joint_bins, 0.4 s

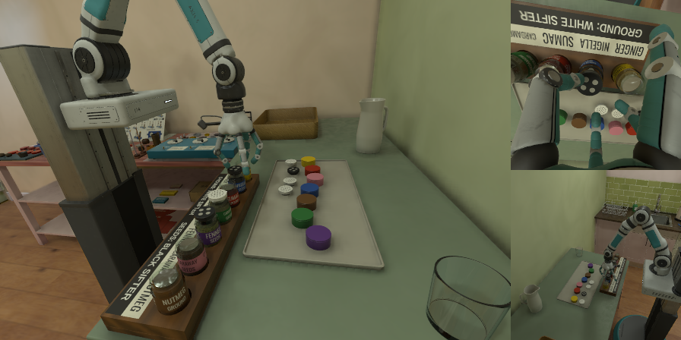R joints 7 29 127 0 24 -48, 463 -47 137, 0 0 -100, 76 65 0, 66, tips 0 -41 146, 104 -34 136, 25 33 146, -23 33 146, -104 -34 136. Torso joints 871. Base. Camera 646 -690 390, -19 90 -40, 98 17 -9

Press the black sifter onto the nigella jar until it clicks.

121 137 119 128 128 135 112 128 128 128 130 127 126 128 128 129 128 128 128 124 126 125 128 128 128 128
